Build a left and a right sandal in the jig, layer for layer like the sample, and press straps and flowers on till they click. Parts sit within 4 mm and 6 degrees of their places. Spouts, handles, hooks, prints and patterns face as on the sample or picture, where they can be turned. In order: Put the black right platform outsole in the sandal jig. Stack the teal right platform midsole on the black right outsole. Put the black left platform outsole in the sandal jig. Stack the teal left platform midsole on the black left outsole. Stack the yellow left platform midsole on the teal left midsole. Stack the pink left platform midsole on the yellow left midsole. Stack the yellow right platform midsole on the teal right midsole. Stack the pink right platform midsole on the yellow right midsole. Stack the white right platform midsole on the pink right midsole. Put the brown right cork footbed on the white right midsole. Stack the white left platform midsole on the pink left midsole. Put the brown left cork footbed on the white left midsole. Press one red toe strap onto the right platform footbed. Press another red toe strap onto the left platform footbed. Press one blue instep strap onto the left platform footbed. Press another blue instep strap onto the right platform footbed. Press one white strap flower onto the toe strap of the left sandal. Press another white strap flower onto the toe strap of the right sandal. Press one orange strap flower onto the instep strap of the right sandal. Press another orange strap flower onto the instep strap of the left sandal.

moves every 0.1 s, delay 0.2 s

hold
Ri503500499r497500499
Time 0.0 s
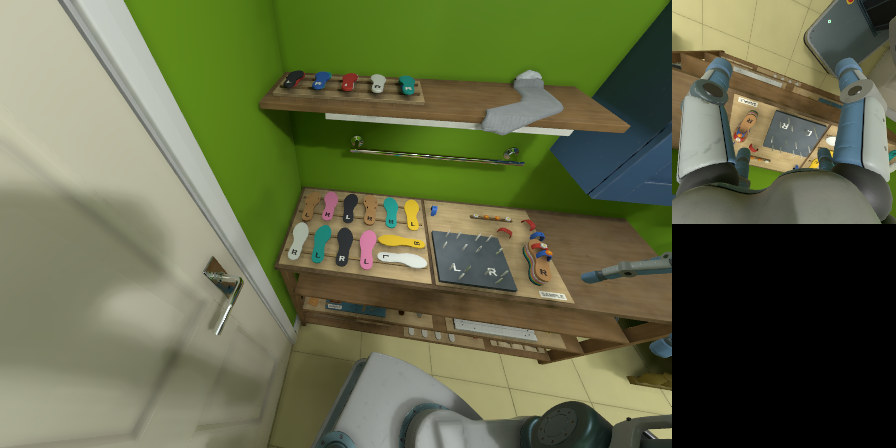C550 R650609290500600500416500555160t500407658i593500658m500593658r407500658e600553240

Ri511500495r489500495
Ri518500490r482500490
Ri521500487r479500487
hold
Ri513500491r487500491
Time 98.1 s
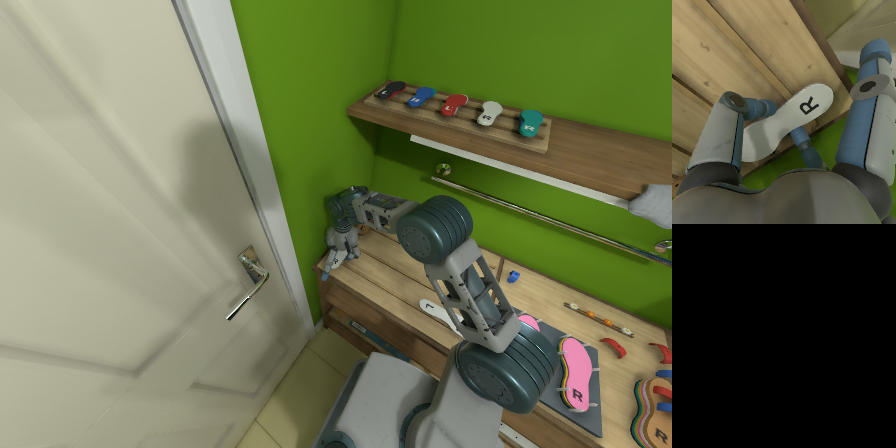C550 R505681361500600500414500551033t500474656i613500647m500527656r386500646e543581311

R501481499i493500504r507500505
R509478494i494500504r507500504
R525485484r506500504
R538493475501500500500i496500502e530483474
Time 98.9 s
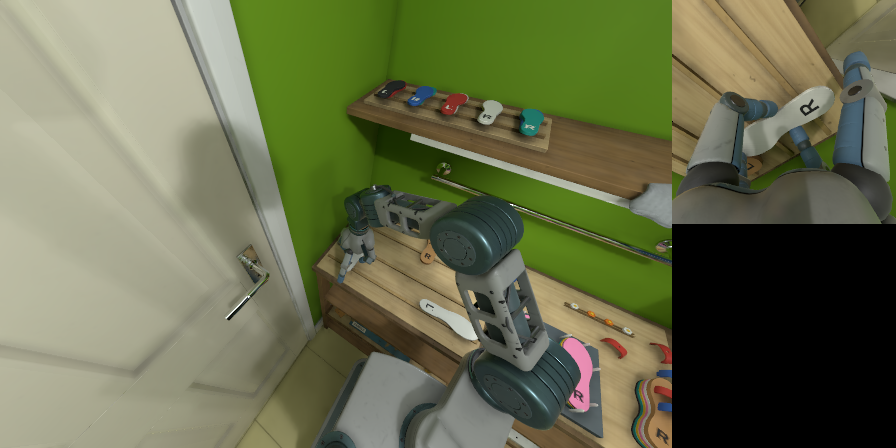C550 R522673351500600502414499551030t500475655i601500654m500524656r399500655e559569297

R548495469500500499500i496500502r503500501
R548495468500500499500
R548495468500500499500t500508497i498500501r503500501
R548495468500500499500
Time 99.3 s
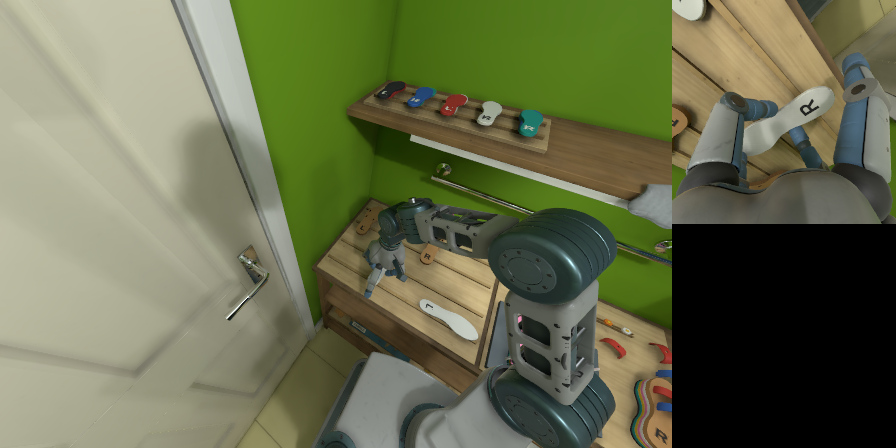C550 R543671337501600503414500551029t500476655i599500655m500524656r400500655e572562282

R548495469501500499500
R548494469
R548494468500501499500
R548495469500501498500
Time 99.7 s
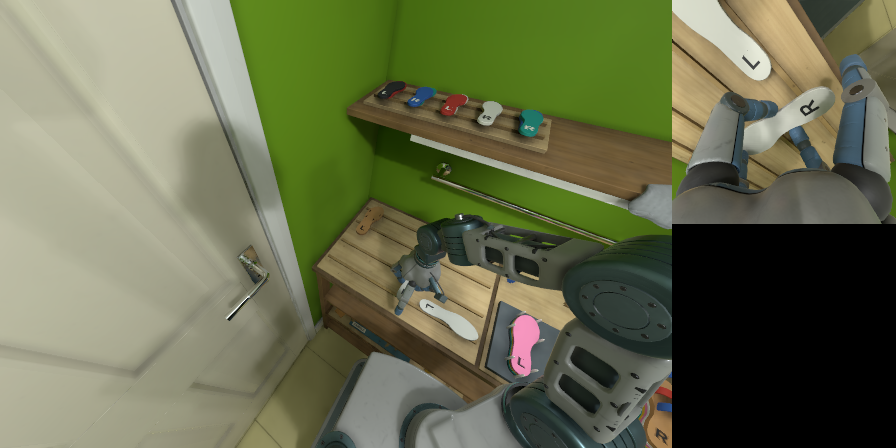C550 R564669324502600505414499551029t500476655i598500656m500524656r402500655e583557267

R548496469
R548495468500500499500
R547495468
R547495468501500499500
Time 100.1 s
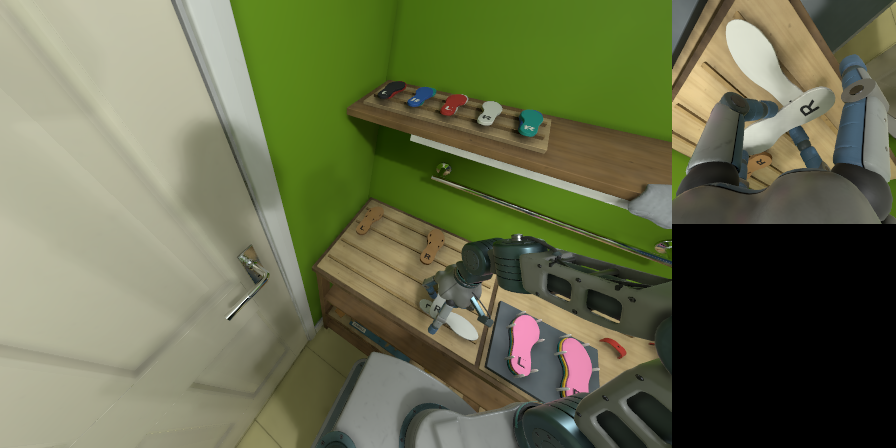C550 R585667310503600505414500552029t500476655i597500656m500524656r402500655e591554251

R548496469
R548496469
R548497469500500499500
R548498468501500498500
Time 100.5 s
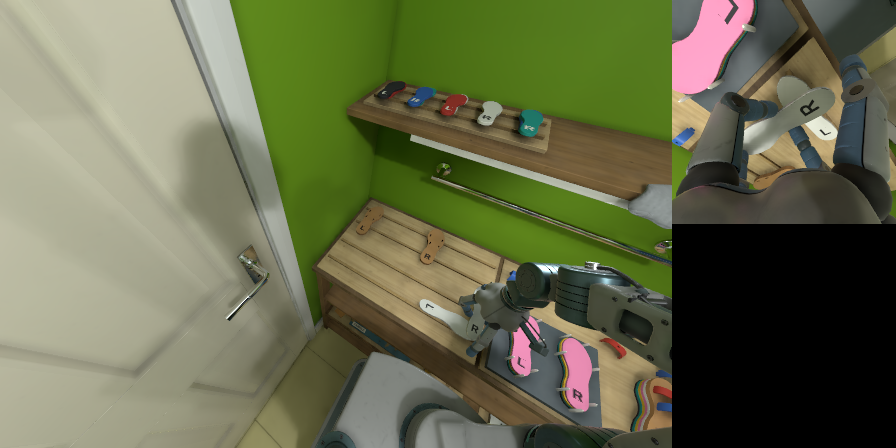C550 R605665297504600507414500551029t500476655i597500656m500524656r402500655e594553237

R548500468
R548501468
R548502469500501499500
R548502468501501498500e512505489
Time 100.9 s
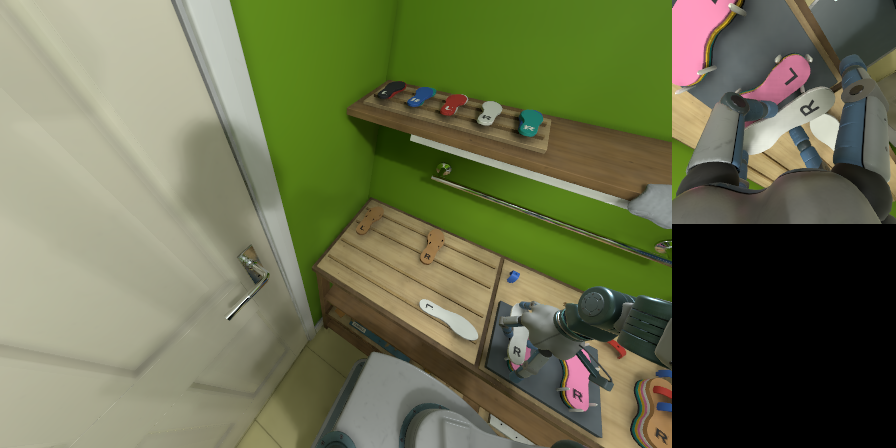C550 R626664283505600508414500551029t500476655i597500656m500524656r402500655e597553230

R547502469
R541502472501500499500
R533502479
R521501486
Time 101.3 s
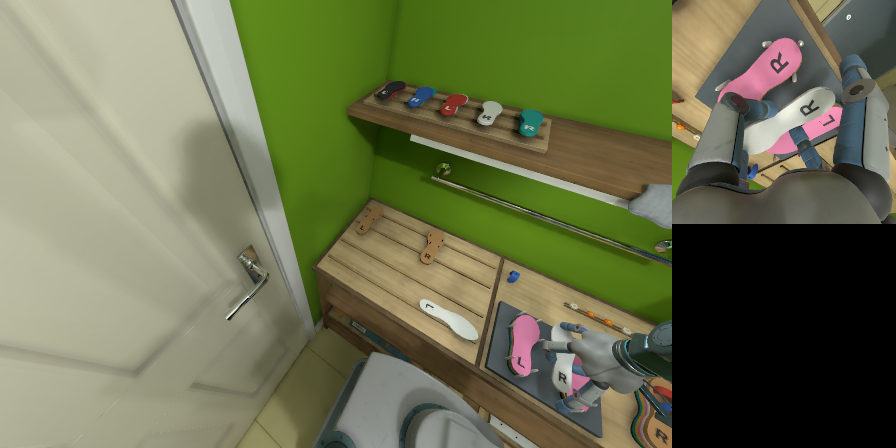C550 R647665270506599509414500552029t500476655i597500656m500524656r402500655e603555227

R509500494500500499500
R502500499
hold
hold
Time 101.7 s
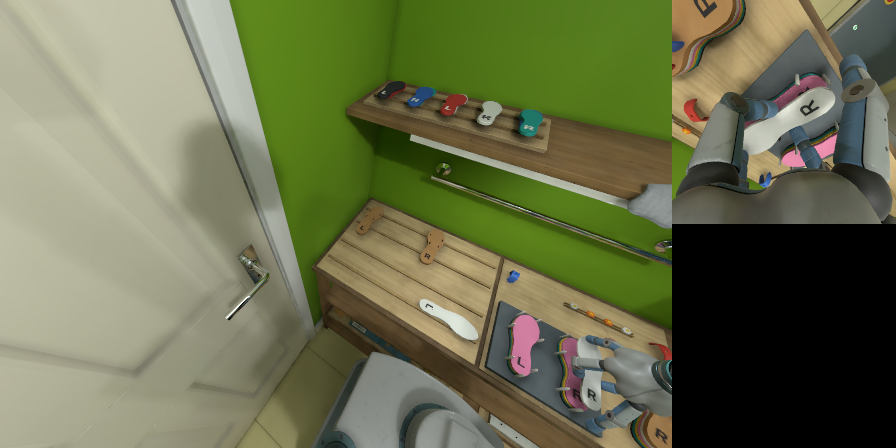C550 R654666265506599510414500551029t500476655i597500656m500524656r402500655e605555226

hold
R500506501500499499500
R500513502501498499500
R500514502
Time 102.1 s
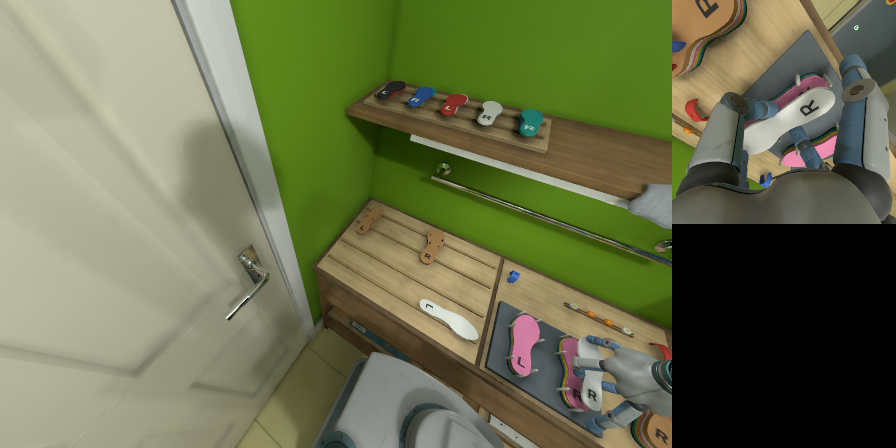C550 R654666265507599509414501551029t500476655i597500656m500524656r402500655e605556226

R500512500
R499510500
R500508500t500506498m500490496
R500505500t500502499m500497499
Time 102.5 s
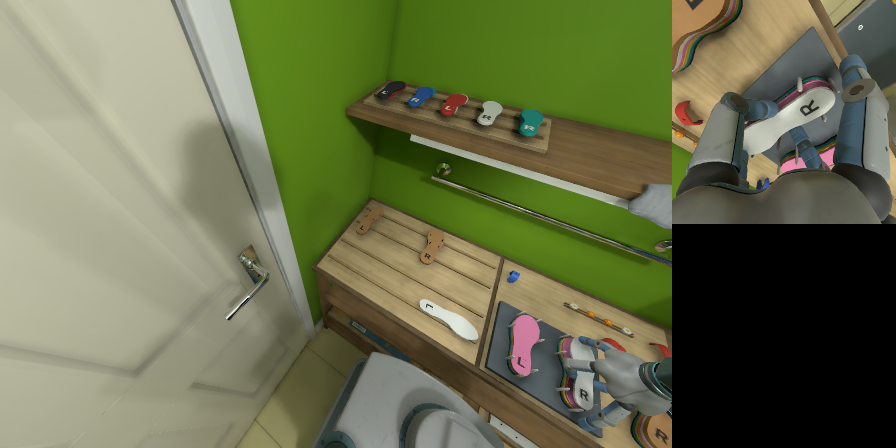C550 R654672265507599510413501550029t500476655i597500656m500524656r402500655e608557228

Rt500499500m500501500
Rt500497500m500503500
Rt500495500m500505500
Rt500489501i513500493m500511501r488500494
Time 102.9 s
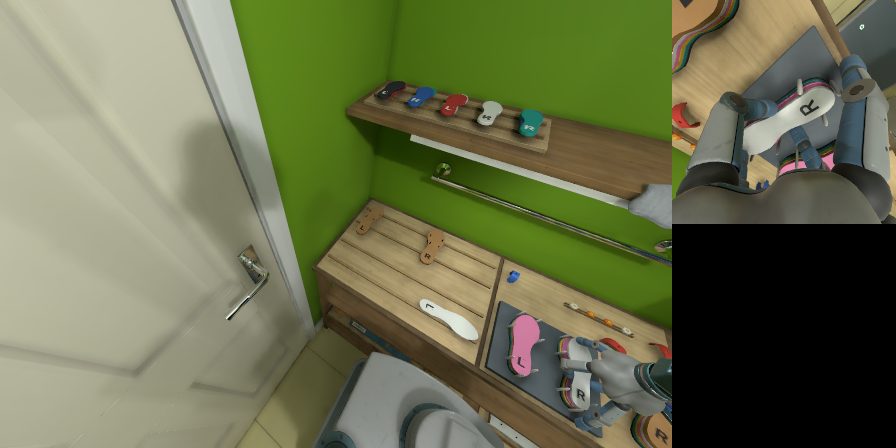C550 R654673265507599511413501550033t500474656i597500656m500526656r402500655e609557228

R500500500t500488501i517500490m500513501r482500490
Rt500493501i518500489m500509501r485500491
Ri514500490m500504501r486500490
Ri511500491m500500501r489500491
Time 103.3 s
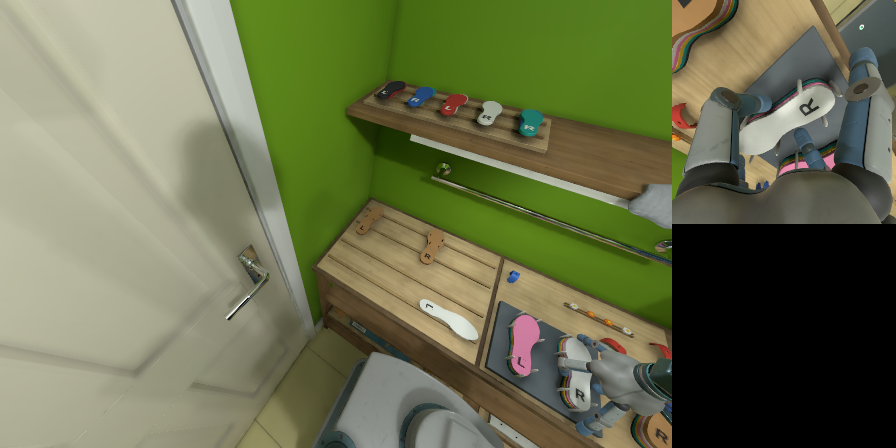C550 R654673265507599510413501550056t500462657i612500648m500537657r388500648e609557228

Ri508500493r491500492
Rr494500495
hold
hold
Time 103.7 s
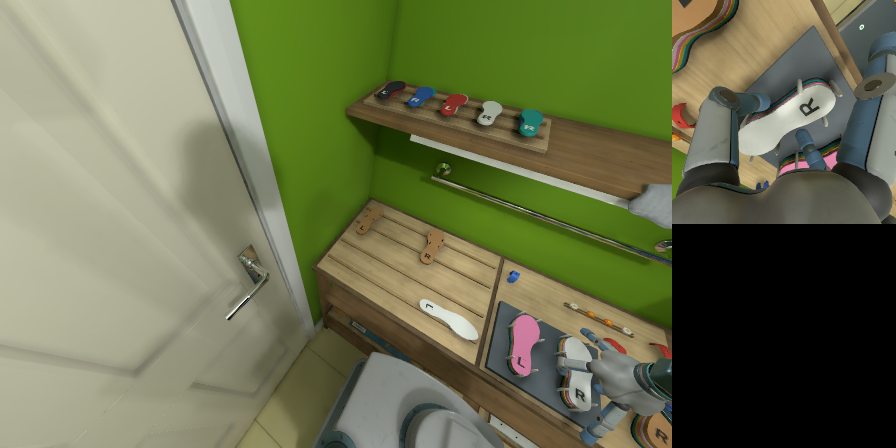C550 R654673265507599510413501550056t500462657i623500639m500538658r377500639e609557229

R500486500t500501500m500497499
R499473502t500505499i497500502m500490497r502500502
R493470510499500500500t500501500i501500500m500496499r501500500
R487475521499500501500t500505498i497500503m500491497r502500502
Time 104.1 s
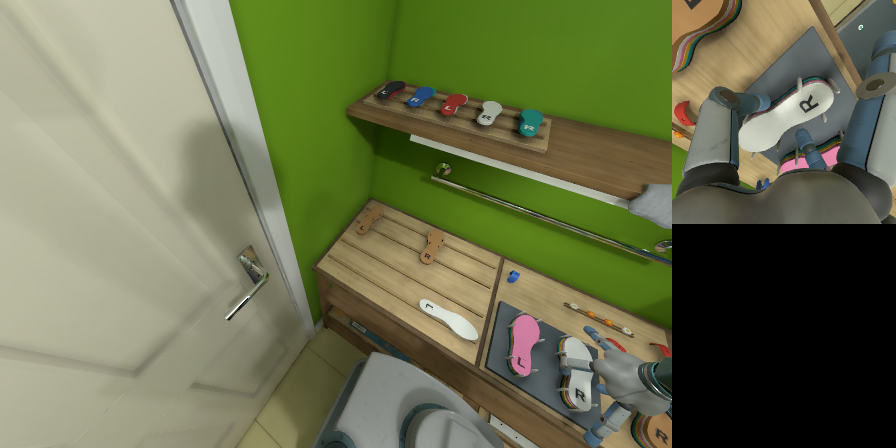C550 R654668266507599511413501550052t500464657i623500639m500535657r376500638e606556226

R480485535499500501500t500499501i502500498m500504502r499500499
R474494543499500501500
R471500547498500501500i502500498m500506502
R470503548498500502500
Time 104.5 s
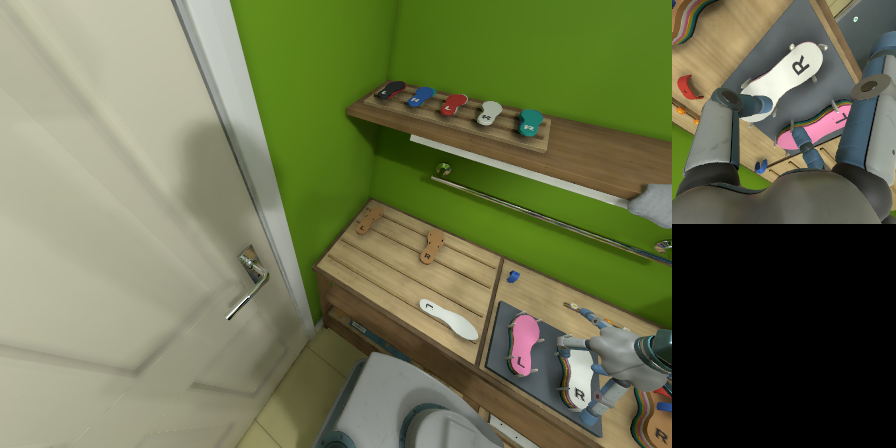C550 R646660279507599509413501550048t500465657i623500639m500533657r376500639e601554230

R470503548
R470502548499500501500
R471502547499500501500
R471503547499500501500
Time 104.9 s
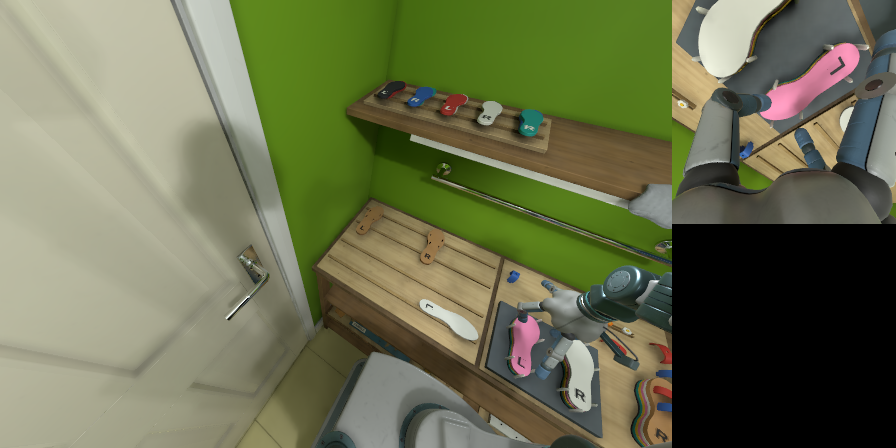C550 R633661299505600506414501550052t500464658i624500638m500535658r376500638e601555243

R471504548499500501500e499509536
R470506548499500501500
R471508546499500501500
R471508547
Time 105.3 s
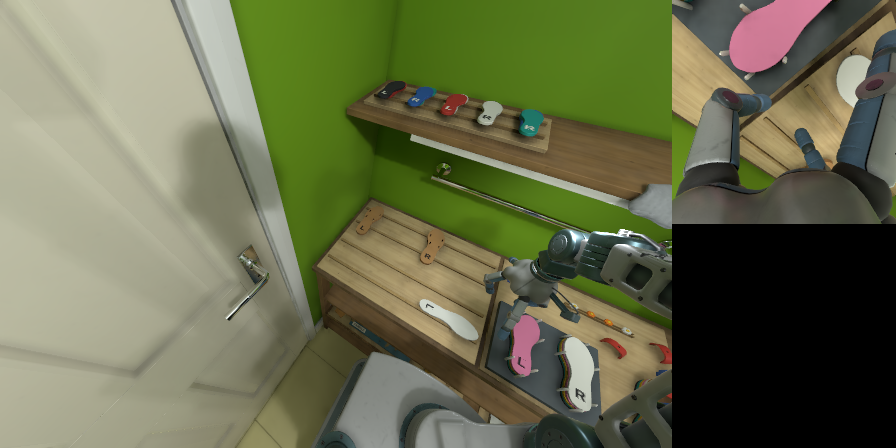C550 R620663319504600504414501551052t500464658i624500638m500536658r376500638e601558260

R471508547499500501500
R471508547
R471509547499500501500
R471508546
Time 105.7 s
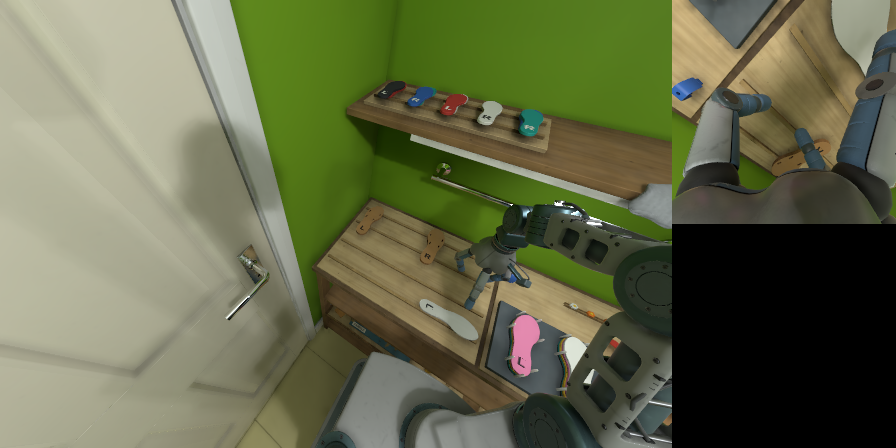C550 R607667339502600502414501551052t500464658i624500638m500536658r376500638e597563278

R471508546500500501500
R472508545500500501500
R478507536499500501500
R484505526
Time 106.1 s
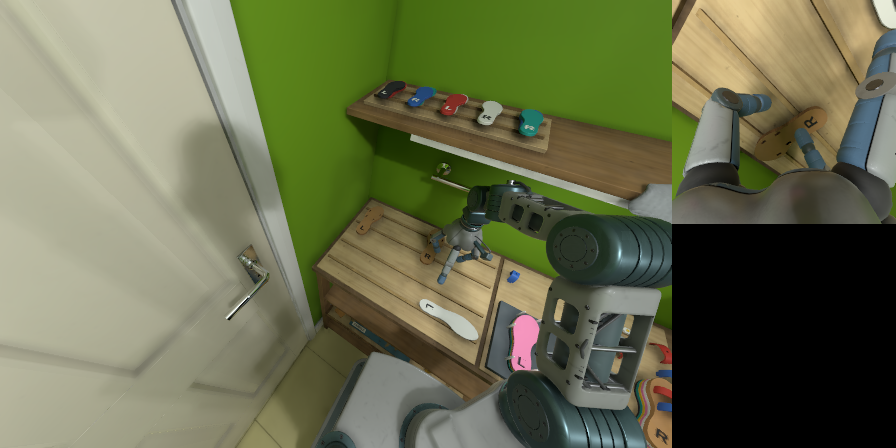C550 R595670359501600500414501551052t500464658i624500638m500536658r376500638e591570296

R492502514
R497500505
hold
hold
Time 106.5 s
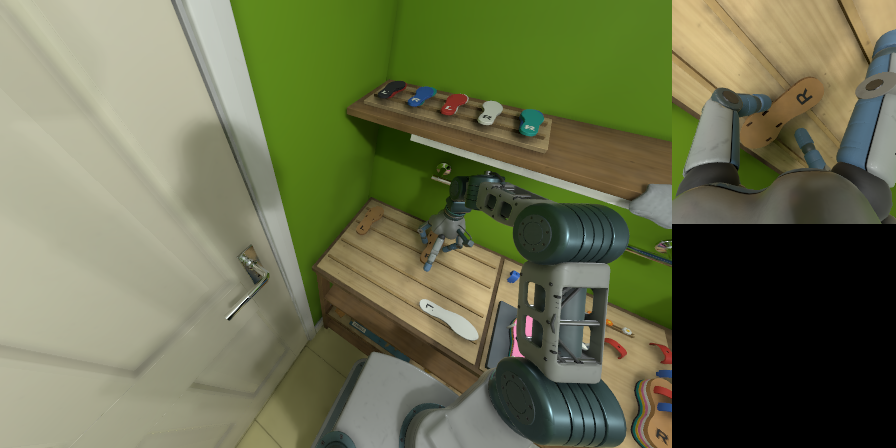C550 R590672366500600499414501551052t500464658i624500638m500536658r376500638e589573303

hold
R500508501
R500516503e502511505
R500520502e502512504
R501518500501500501500e502507505
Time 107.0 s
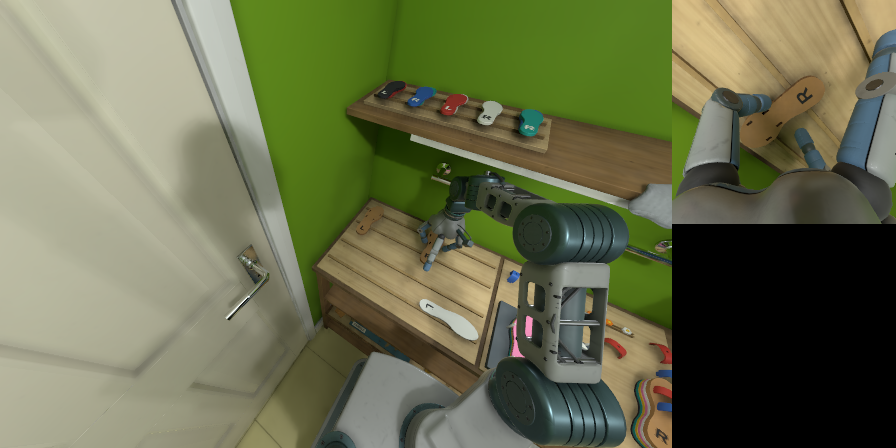C550 R590674367500600500414500551052t500464658i624500638m500536658r376500638e589575304

R500513500e501504505
R500508501e501504502
R500504500
hold
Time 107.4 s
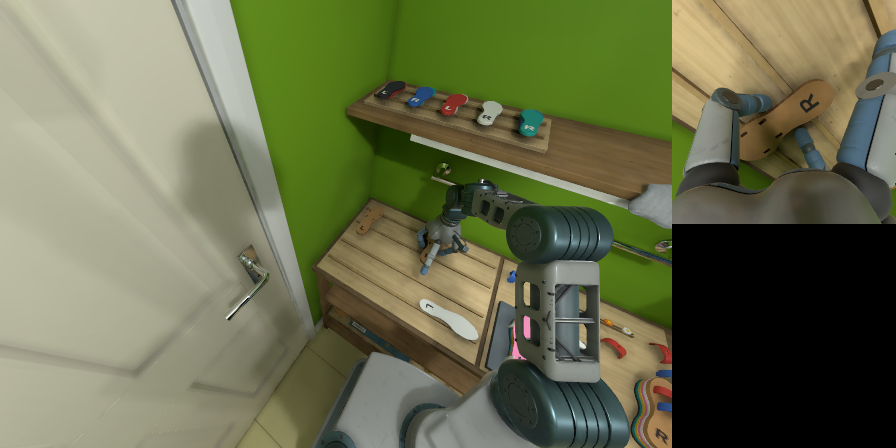C550 R590681367499600500414500551052t500464658i624500638m500536658r376500638e589578305

hold
Rt500506500m500494500
Rt500503499m500496499
Rt500508497i496500504m500487496r502500502
Rt500514495i493500506m500479492r506500505
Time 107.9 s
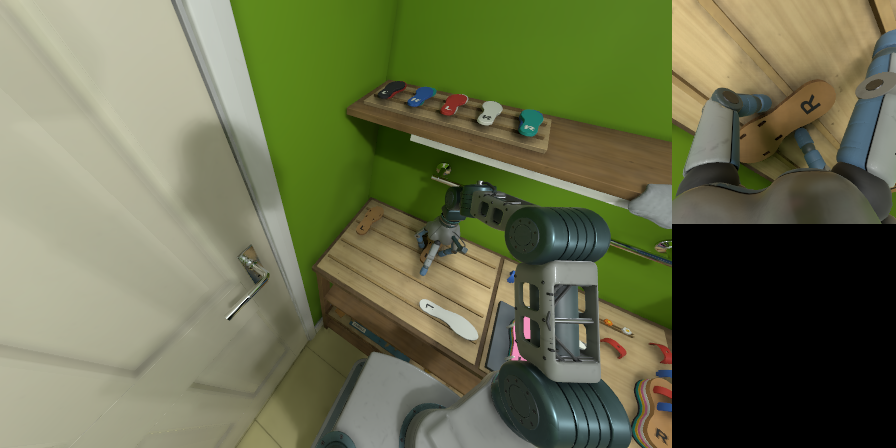C550 R590681367500600500414500551048t500466658i624500638m500533658r376500638e589578306

Rt500515495m500478491r507500506
Ri493500505r507500506
Ri493500505r507500505
Ri493500505r507500505
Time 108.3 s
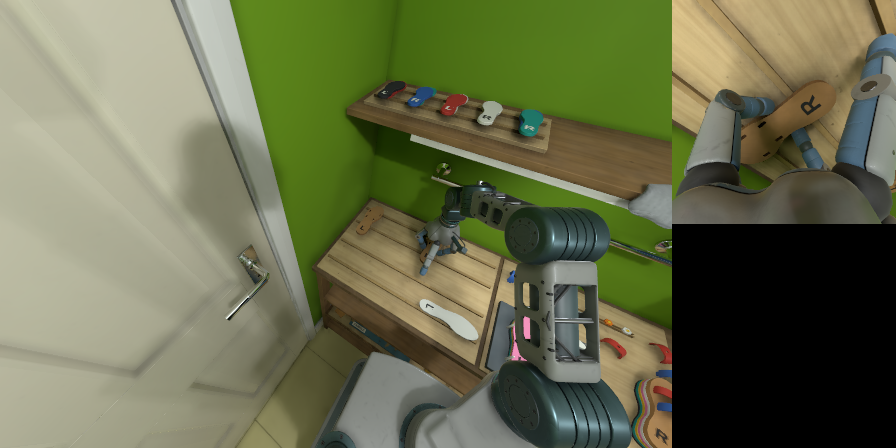C550 R590681367500600500414499551039t500471656i618500643m500529656r381500643e589578306

Ri493500505r507500505
Ri493500505r507500505
Ri493500504r507500505
R500498499i493500504r507500505
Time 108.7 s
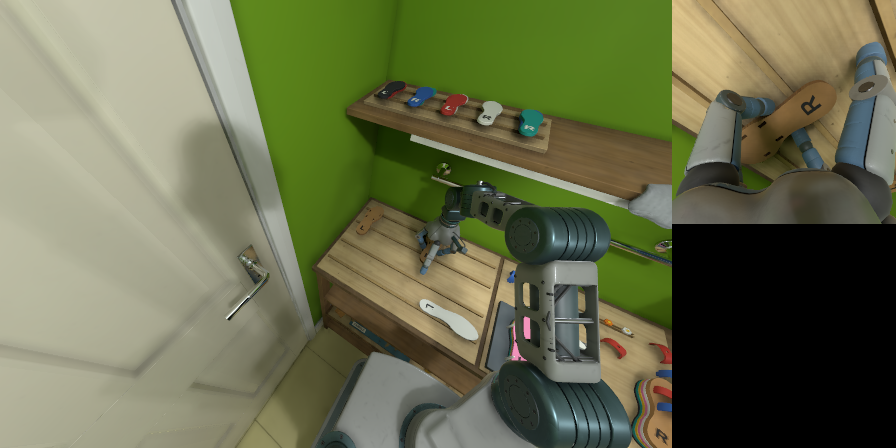C550 R590681367500600500414499551039t500471656i610500649m500529656r386500647e589578305

R501488498i493500504r507500505
R504478494i493500504
R513476480500500499500
R521480466501500499500r499500500
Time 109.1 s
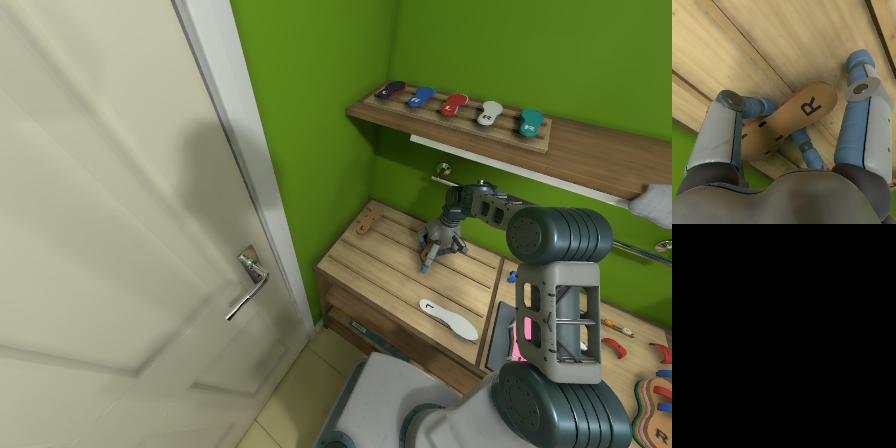C550 R591678367500600501414499551039t500471656i602500654m500529656r391500651e590576303

R527485457501500499500
R529488454501500499500
R529491453501500499500
R529491452501500499500
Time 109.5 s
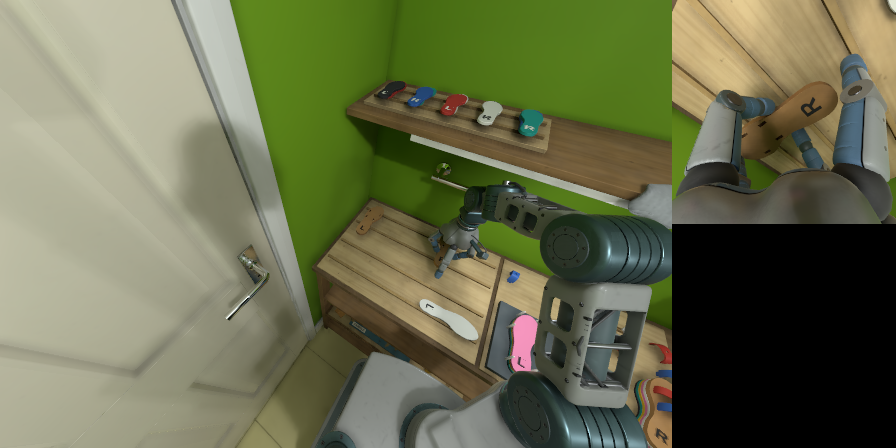C550 R600670352501600502414500551039t500471656i598500656m500529656r392500651e595566287

R529491452501500499500
R530491453501501499500
R530491453501501499500
R529492453501500499500
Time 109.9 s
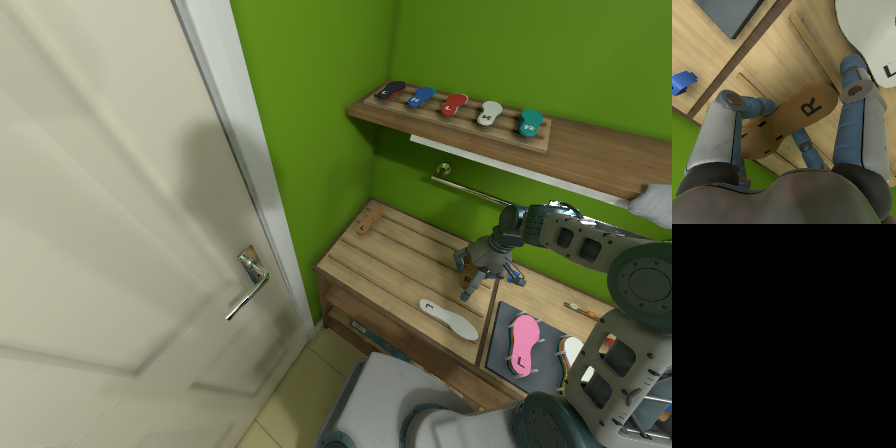C550 R613666332503600505414500551039t500471656i598500656m500529656r392500651e599560268

R529492453501500499500
R529493453501500499500
R529494452501500499500
R530495452
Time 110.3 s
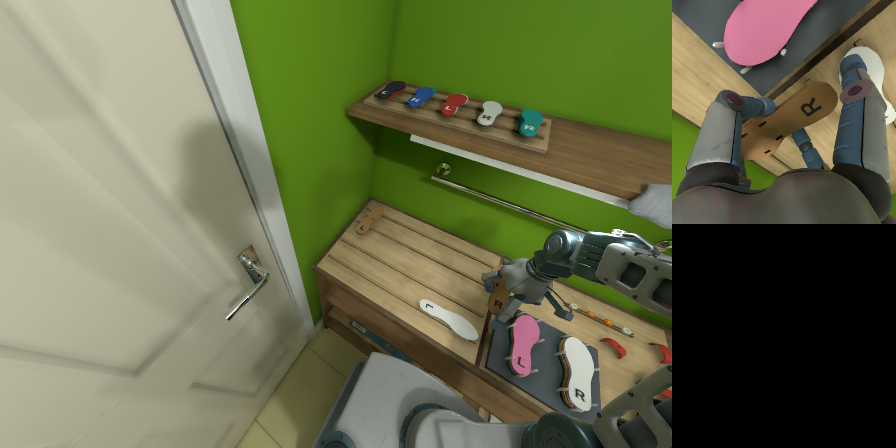C550 R626663311504600508414500551039t500471656i598500656m500529656r392500651e601556250

R530496452501501499500
R530497453501501498500
R529498453501500498500
R529499453501500499500
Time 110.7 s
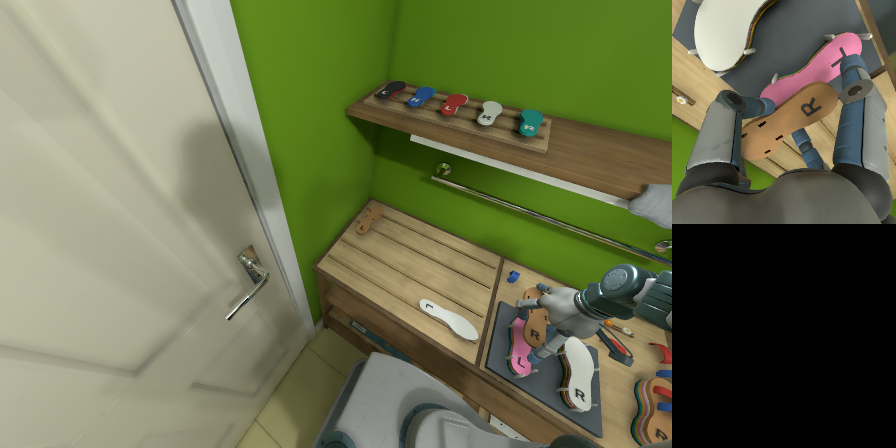C550 R638661291506599510414500552039t500471656i598500656m500529656r392500651e601554235

R529501454501501499500e502502474
R526504458501501498500
R517510472
R508514488
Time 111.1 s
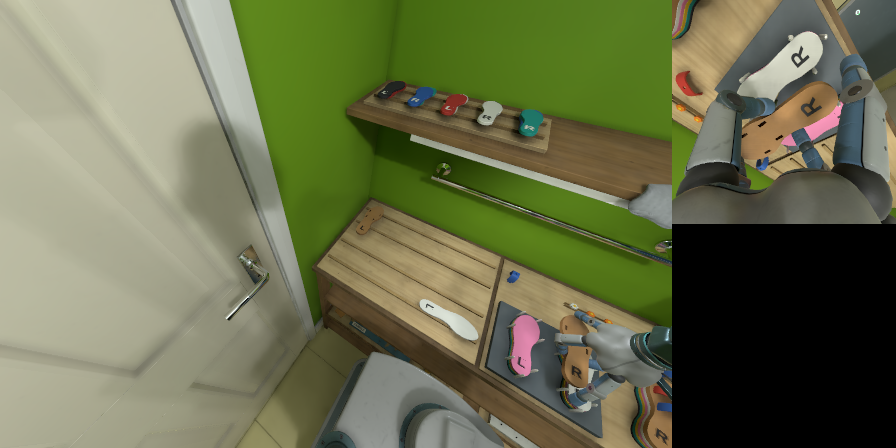C550 R651661271508599511415501552039t500471656i598500656m500529656r392500651e602554225

R503511497
R501505498
hold
hold
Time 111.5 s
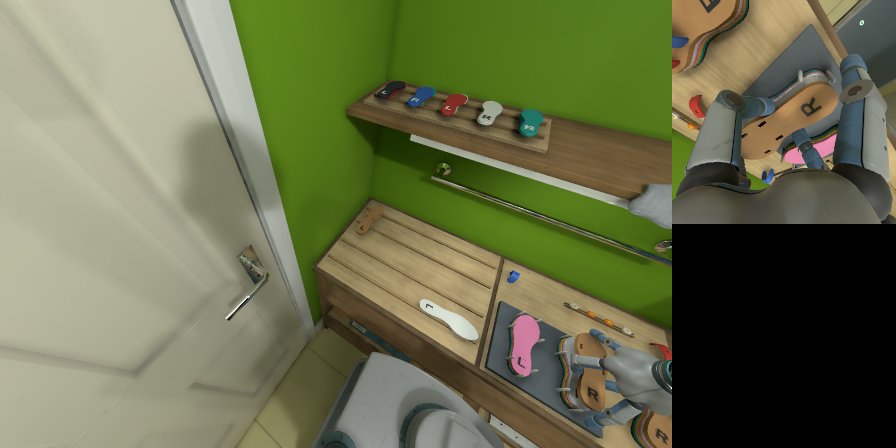C550 R655665266509599512415501552039t500471656i598500656m500529656r392500651e604555225

hold
hold
R499505501498500502500
R499511501496500504500
R500512501
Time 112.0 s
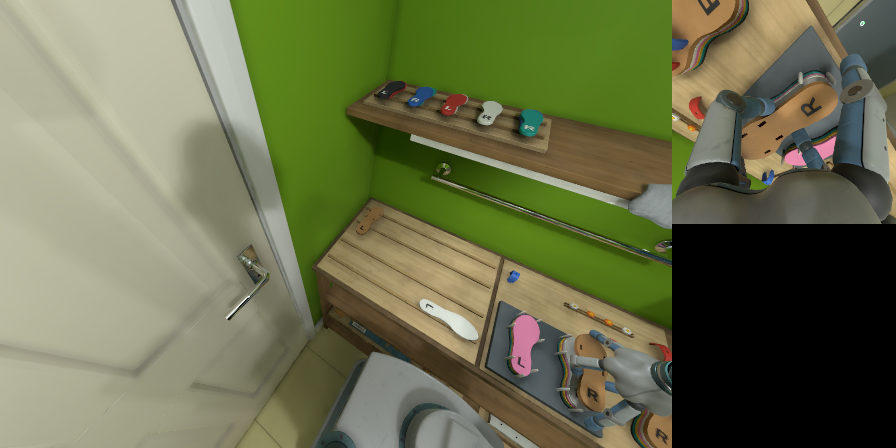C550 R655666266508599511415501552039t500471656i598500656m500529656r392500651e605556226

R500509501499500501500
R499506500
R500505500t500509496m500485493
R500503500t500503499m500495498
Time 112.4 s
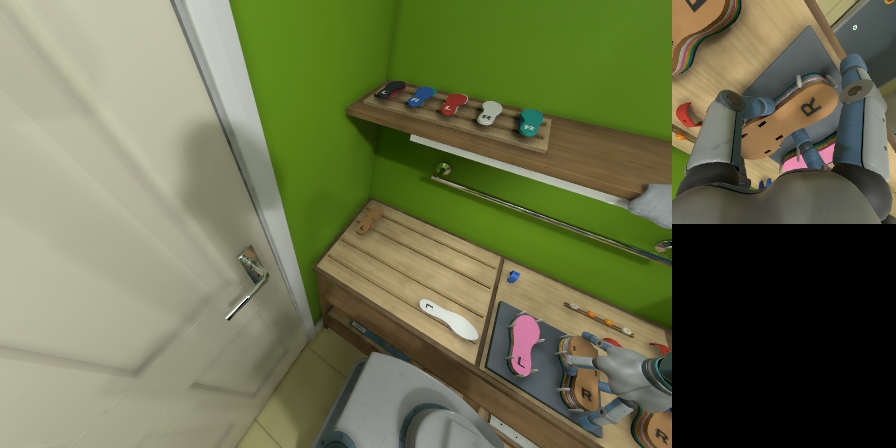C550 R654670266505600508415500552039t500471656i598500656m500529656r392500651e609557229

Rt500499500m500501500
Rt500497500m500503500
Rt500495500m500504500
hold
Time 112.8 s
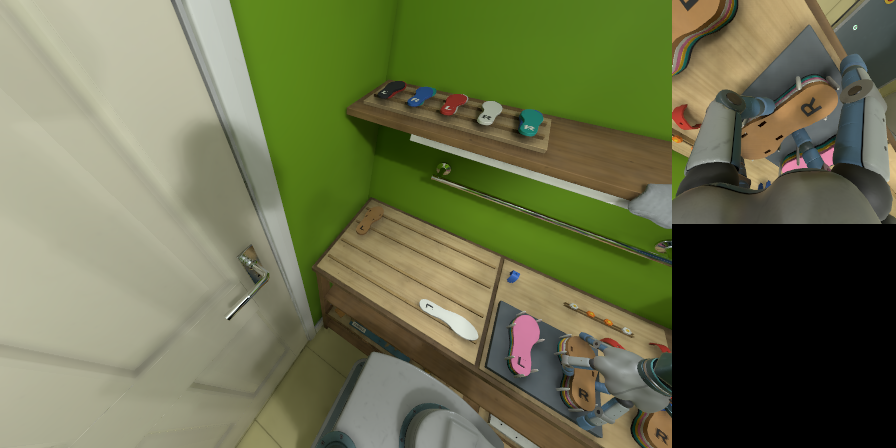C550 R654671266505600508415500552042t500469656i598500656m500530657r392500651e609557229

Ri506500497m500503500r496500497
Rt500498501i515500491m500503501r493500495
Rt500498501i518500488m500503501r490500492
Ri518500488r490500492
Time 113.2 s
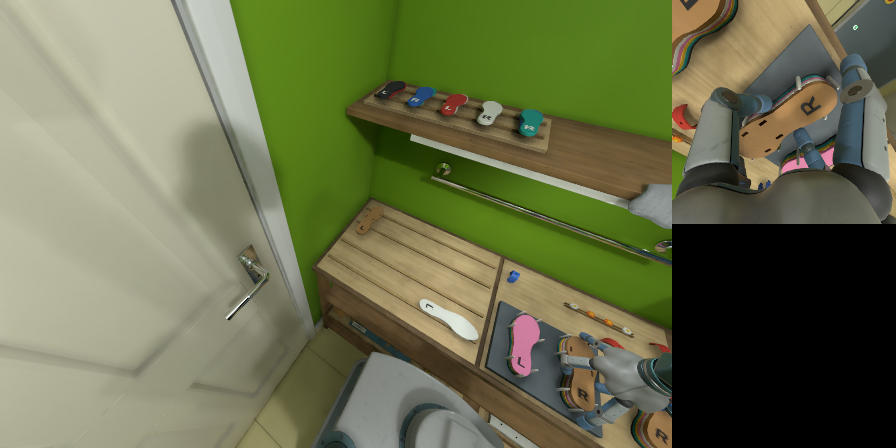C550 R654671266505600508415500552050t500465656i601500655m500534657r390500650e609557229

Ri513500490m500502500r491500492
Rt500499500i508500493
Ri504500496r496500496
R500498500
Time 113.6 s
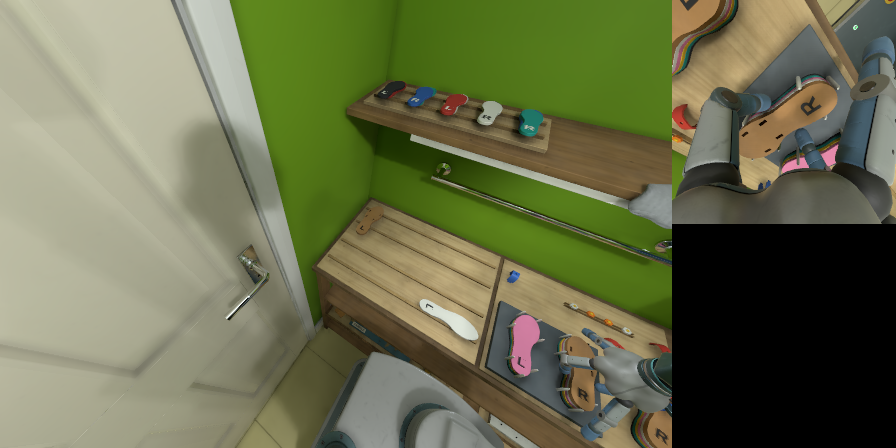C550 R654671266505600508415500552054t500463657i621500641m500537657r379500641e609557229

R500488500
R497479502500502500500i501500499
R485480509500510501500
R471487517500519502500
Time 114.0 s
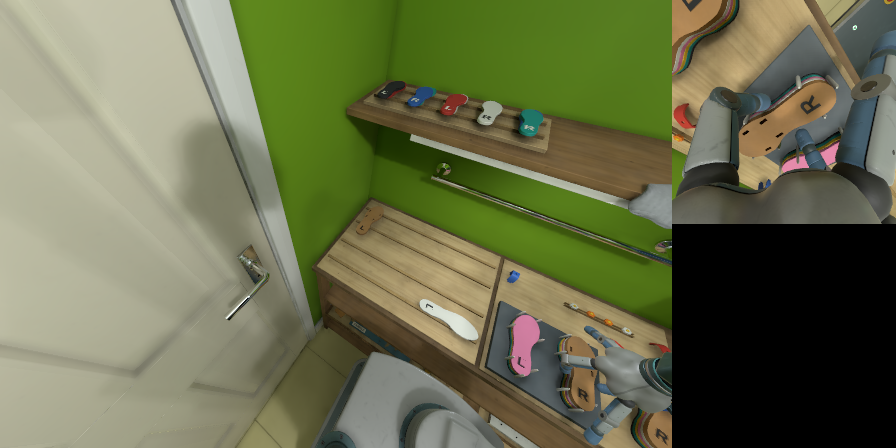C550 R654668266505600508415500552056t500463657i623500639m500537657r376500638e606556227

R461493523499525503500
R456497525499529503500
R454500527500531503500
R454501527500531503500
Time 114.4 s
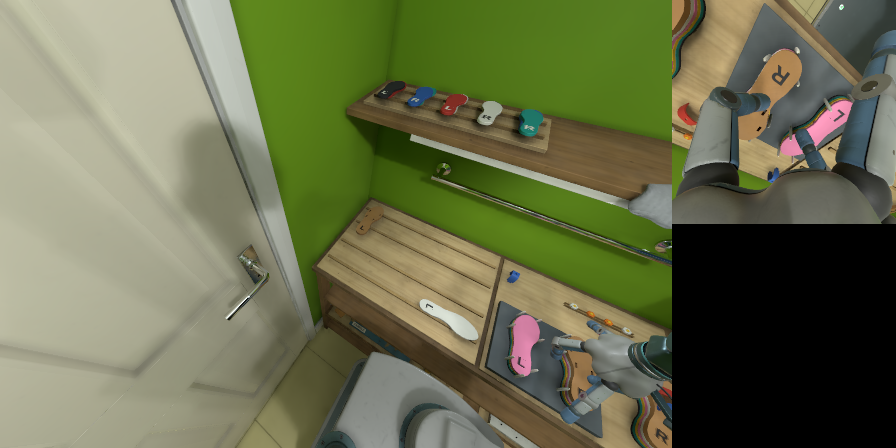C550 R641663273505600506434498575056t500463657i624500639m500537657r376500638e599553228

R454501527500531503500
R454502527500531503500
R454504527499531503500
R455506527499531503500
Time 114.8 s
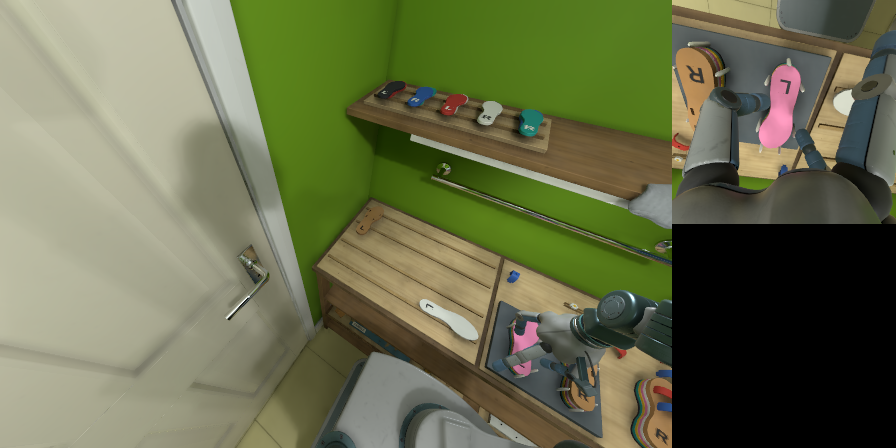C550 R621663285504600504475497597056t500463657i624500639m500537657r376500638e595552232

R455508527499531503500e500503525
R455509526500531503500
R455510525500530502500
R457512526499528502500
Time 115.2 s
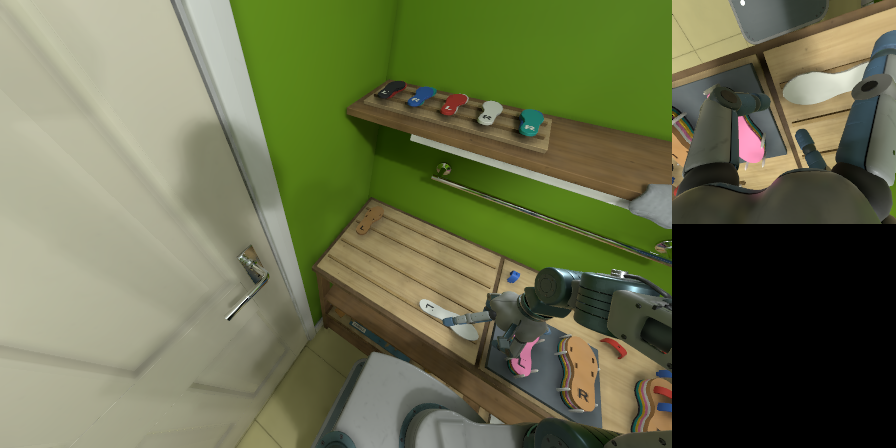C550 R601666296502600501520499598056t500463657i624500639m500537657r376500638e594553243

R465511521499523502500
R476508513500517501500
R488504507501509501500
R496501503
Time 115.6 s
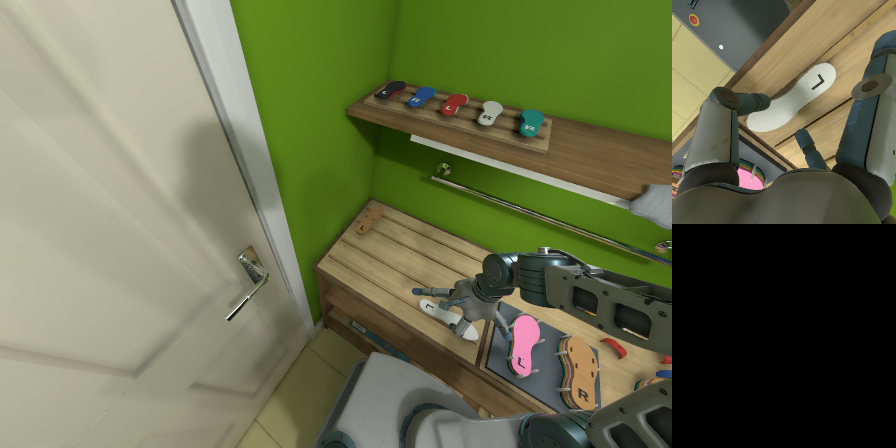C550 R585671305500600499555500583056t500463657i624500639m500537657r376500638e590555256

R500500500500501500500
hold
hold
hold
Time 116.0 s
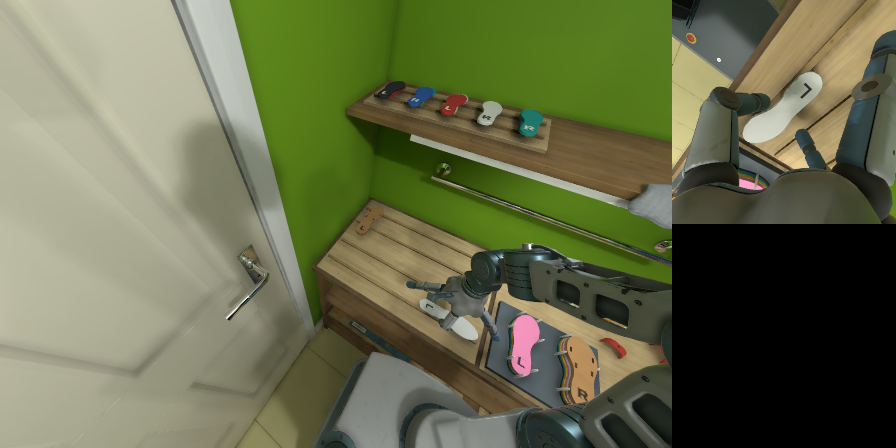C550 R583671306500600500560500580056t500463657i624500639m500537657r376500638e590555257

R501507501
R501515502
R500520501
R500519500501500501500
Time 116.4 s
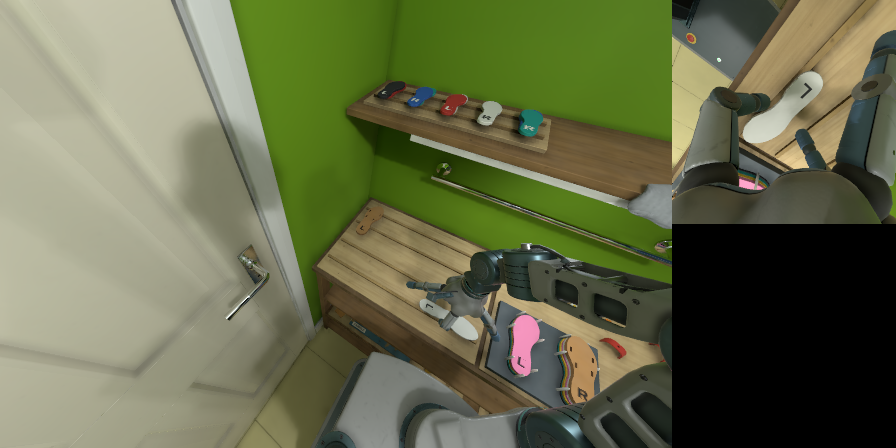C550 R583674307500600500560500580056t500463657i624500639m500537657r376500638e590556260

R500513500
R500507500
R497503496
R495501492
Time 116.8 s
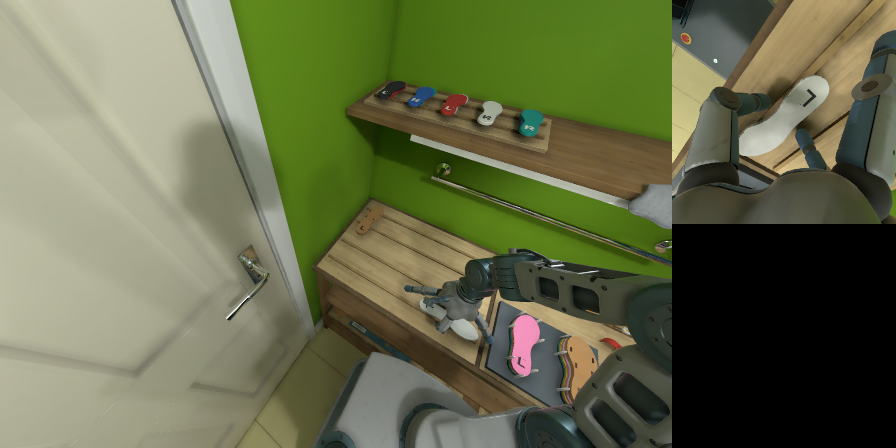C550 R583680307499600500560500580056t500463657i624500639m500537657r376500638e589558264

R494500490
R494500490
R495500493e498502493
R496500496e499502494
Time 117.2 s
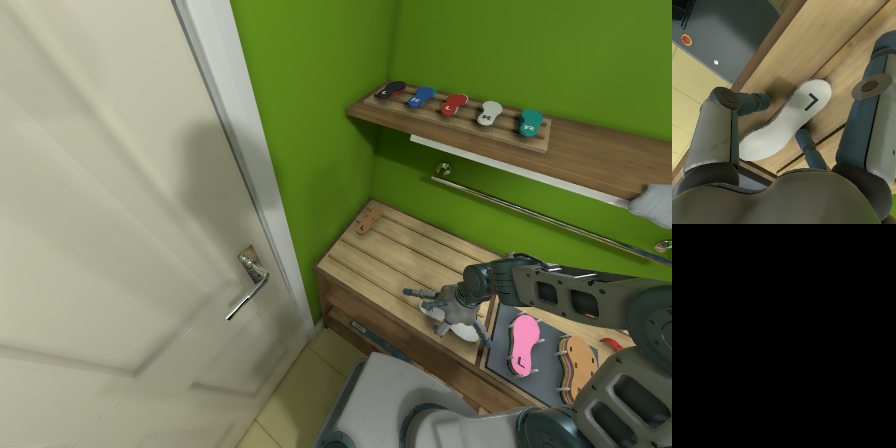C550 R581681304499600501560500580056t500463657i624500639m500538657r376500638e588557262

R500501499e500503498
R502502504e501502501
R502501503e500503502
hold
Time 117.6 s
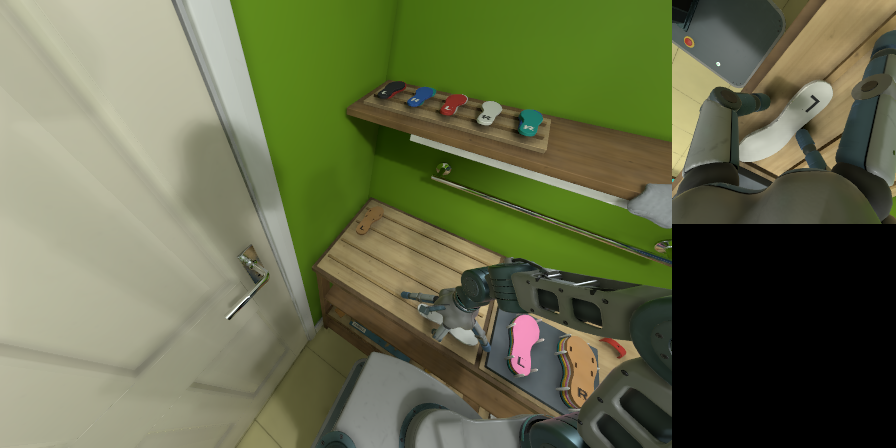C550 R580681303499600500560500580056t500462657i624500639m500538657r376500638e588558261

hold
hold
hold
R501500502500499499500t500502499m500497499
R501501504t500507498i498500502m500490497r502500502
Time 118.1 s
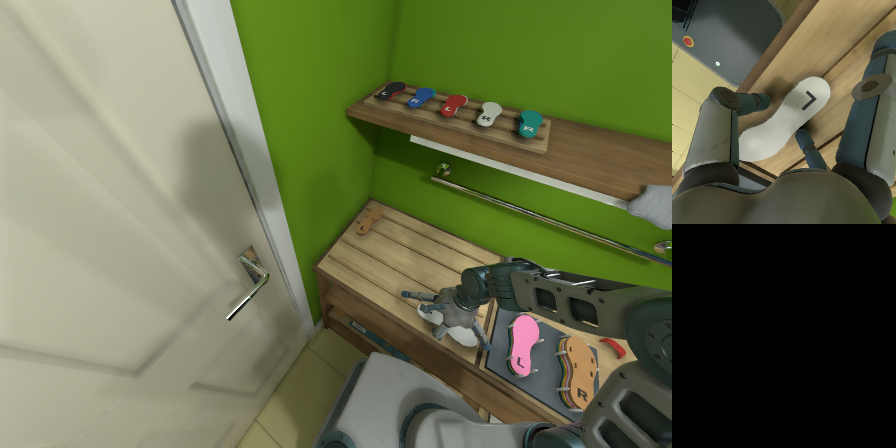C550 R580682303499600500560500580056t500462657i624500639m500537657r376500638e588559261

R501501503500499499500t500511496i494500505m500483494r505500505
R500500501t500511497i493500506m500484495r507500506
Rt500508498i493500506m500488496r507500505
Rt500508498i493500505m500490497r507500505
